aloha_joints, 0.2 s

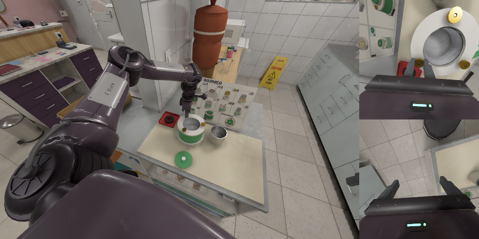R joints 147 55 -141 103 -84 28 126, 459 -353 336, 0 0 -100, 0 100 0, 110. L joints 103 33 -127 67 -65 21 -124, 594 301 144, 0 0 -100, -93 -37 0, 22. Torso joints 843. Base. Head 34 48. Camera 123 43 692, 55 37 -74, 55 -83 0
[1.791, 0.582, -2.225, 1.170, -1.141, 0.369, -2.158, 0.20, 2.574, 0.952, -2.460, 1.797, -1.460, 0.496, 2.195, 1.00, 0.843, 0.000, 0.000, 0.000, 0.586, 0.837]

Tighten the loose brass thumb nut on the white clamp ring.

[1.797, 0.578, -2.240, 1.173, -1.130, 0.376, -2.224, 0.33, 2.573, 0.952, -2.460, 1.796, -1.459, 0.496, 2.195, 1.00, 0.843, 0.000, 0.000, 0.000, 0.585, 0.837]
